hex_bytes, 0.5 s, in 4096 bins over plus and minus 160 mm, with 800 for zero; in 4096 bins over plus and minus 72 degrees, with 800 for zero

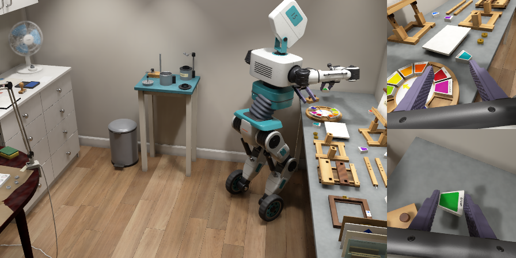R 1004 1114 2896, 1 77 64, 100 -4 4, 47. L 800 1077 2573, 36 43 -83, -92 0 -40, 70. Base. Camera 1958, 1 45 89, 100 -1 0

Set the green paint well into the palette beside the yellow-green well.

3F06B245AA0F840527B62800800800800800800743800800800
